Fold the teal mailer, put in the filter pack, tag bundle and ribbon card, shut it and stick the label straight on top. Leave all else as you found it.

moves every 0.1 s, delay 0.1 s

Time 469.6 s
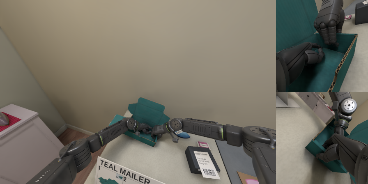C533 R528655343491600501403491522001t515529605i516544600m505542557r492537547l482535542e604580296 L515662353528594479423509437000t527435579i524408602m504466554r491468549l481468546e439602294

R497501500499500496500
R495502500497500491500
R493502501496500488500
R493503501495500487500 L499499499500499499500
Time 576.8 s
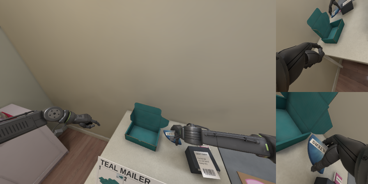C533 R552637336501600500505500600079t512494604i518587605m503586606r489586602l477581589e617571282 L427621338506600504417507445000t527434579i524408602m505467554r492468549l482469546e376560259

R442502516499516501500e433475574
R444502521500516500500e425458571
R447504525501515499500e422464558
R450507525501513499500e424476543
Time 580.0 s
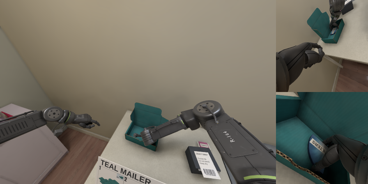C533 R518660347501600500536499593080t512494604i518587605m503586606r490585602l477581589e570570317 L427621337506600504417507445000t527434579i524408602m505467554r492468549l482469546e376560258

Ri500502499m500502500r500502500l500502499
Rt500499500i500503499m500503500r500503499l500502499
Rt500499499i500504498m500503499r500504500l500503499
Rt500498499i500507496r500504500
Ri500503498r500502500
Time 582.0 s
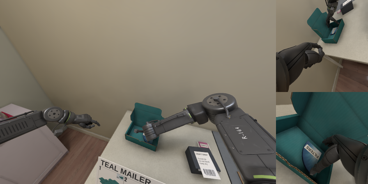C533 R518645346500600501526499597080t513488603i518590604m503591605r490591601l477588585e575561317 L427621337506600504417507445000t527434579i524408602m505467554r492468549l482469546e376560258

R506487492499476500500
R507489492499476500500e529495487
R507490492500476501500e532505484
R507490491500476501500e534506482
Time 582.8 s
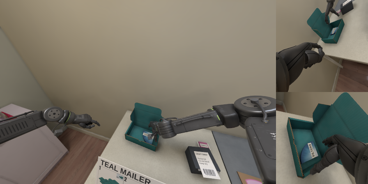C533 R522637341500600500469500595080t513488603i518590604m503591605r490591601l477588585e594557308 L427621337506600504417507445000t527434579i524408602m505467554r492468549l482469546e376560259

R515496492500476500500e525501479
R516496492500476500500e525500478
R516496492500476501500e524504477
R516496493500476501500e522502478
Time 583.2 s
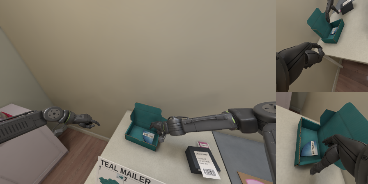C533 R528635339501600500441500581080t513488603i518590604m503591605r490591601l477588585e606557299 L427621337506600504417507445000t527434579i524408602m505467554r492468549l482469546e376560259

R516496493500476500500e517501481
R516497493500476500500e513501484
R515497492500476500500e513501484
R512497494500480500500e510501488
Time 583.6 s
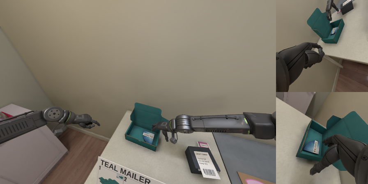C533 R532634337500600500423500563080t513488603i518590604m503591605r490591601l477588585e610557294 L427621337506600504417507445000t527434579i524408602m505467554r492468549l482469546e376560259

hold
R503499498
hold
hold
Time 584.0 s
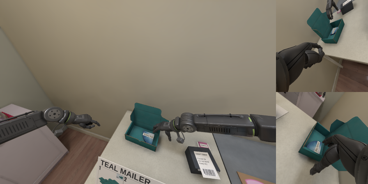C533 R535634336500600500415500552080t513488603i518590604m503591605r490591601l477588585e613558291 L427621337506600504417507445000t527434579i524408602m505467554r492468549l482469546e376560259

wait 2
Ri501500500r500493502l499500500
Rt500501500i502499500m501499500r500467498l501483506
Rm502499500r501446476l504457499
Rm502499500r502455458l506448476
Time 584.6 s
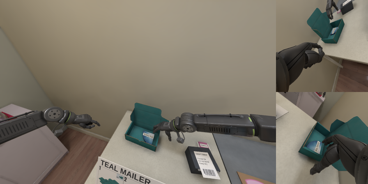C533 R535634336500600500415500552080t513489603i519589604m504591605r490568602l478577591e613558290 L427621337506600504417507445000t527434579i524408602m505467554r492468549l482469546e376560259

Ri501500500r501478460l503466459
Rr501496478l501490467
Rl500500487
hold
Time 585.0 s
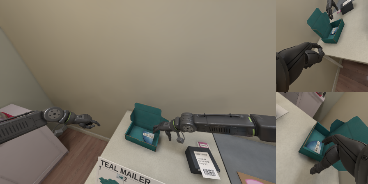C533 R535634336500600500415500552080t513489603i520589604m505590605r491533557l482532553e613558290 L427621337506600504417507445000t527434579i524408602m505467554r492468549l482469546e376560259

Rr500500499l501500498
B499500498
B496500490
B492501477
B487502463
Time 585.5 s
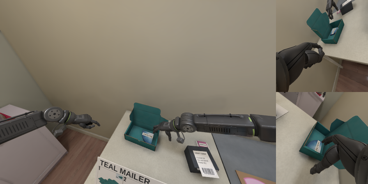C533 R535634336500600500415501552080t513489603i520589604m505590605r492533556l482532551e613558291 L427622337506600504417507445000t527434579i524408602m505467554r492468549l482469546e376560258

B483503451
B480503440
B477504431
B474505425
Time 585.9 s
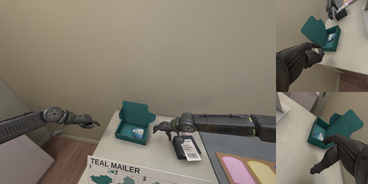C533 R535634336500600500415500552080t513489603i520589604m505590605r492533556l482532551e611558294 L427621337506600504417507445000t527434579i524408602m505467554r492468549l482469546e375560256

B472505421
B472505419
B472505419
B473505421
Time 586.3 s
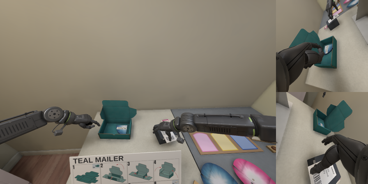C533 R535634336500600500415500552080t513489603i520589604m505590605r492533556l482532551e611558295 L427621337506600504417507445000t527434579i524408602m505467554r492468549l482469546e375560257

B475505426
B478504434
B480504443
B484503454
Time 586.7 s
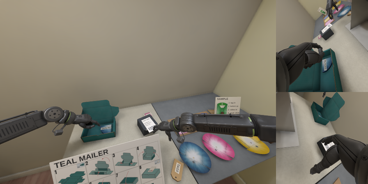C533 R535634336500600500415500552080t513489603i520589604m505590605r492533556l482532551e611558294 L427621338506600504417507445000t527434579i524408602m505467554r492468549l482469546e375560258

B488502466
B493500479
hold
hold
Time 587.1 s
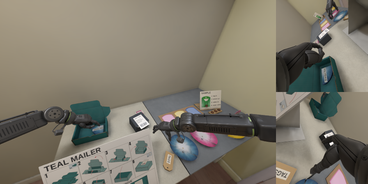C533 R535634336500600500415500552080t513489603i520589604m505590605r492533556l482532551e613558291 L427621338506600504417507445000t527434579i524408602m505467554r492468549l482469546e376560260

hold
hold
hold
hold
